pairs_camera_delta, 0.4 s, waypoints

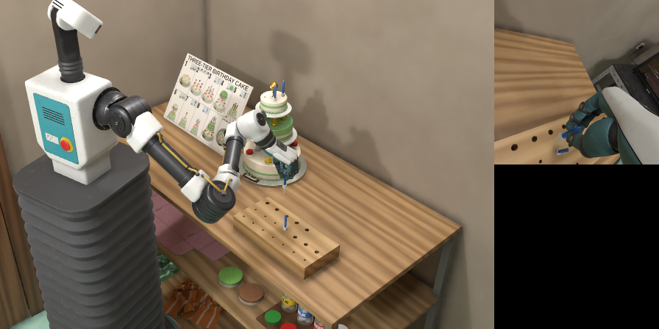R 122 34 2082, 0 82 57, 99 7 -10, 0, tips 15 40 124, 24 54 125, 6 54 125, -10 41 61, -21 40 55. Base. Camera 1443, 0 -82 -57

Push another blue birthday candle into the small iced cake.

position x=+67 y=-143 z=+0 rotation rx=+0.1 ry=-4.8 rz=-3.0 thumb thumb_x=+0 thumb_y=+4 thumb_z=-2 index index_x=+0 index_y=-2 index_z=-1 middle middle_x=+0 middle_y=-2 middle_z=-1 ring ring_x=+0 ring_y=+0 ring_z=+1 little little_x=+0 little_y=+0 little_z=+0 | base forward=+0 left=+0 turn_left=+0.0
